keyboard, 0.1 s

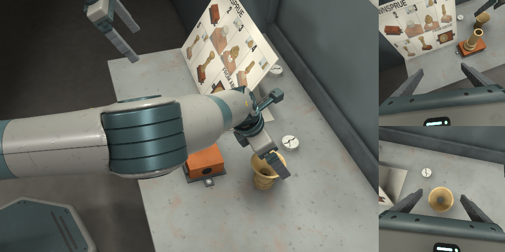R 231 813 601, 47 86 16, 33 0 -95, 124. L -142 687 890, 50 86 3, 7 0 -100, 124. Camera 942, 2 76 65, 100 -2 0

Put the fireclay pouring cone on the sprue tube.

R> f9
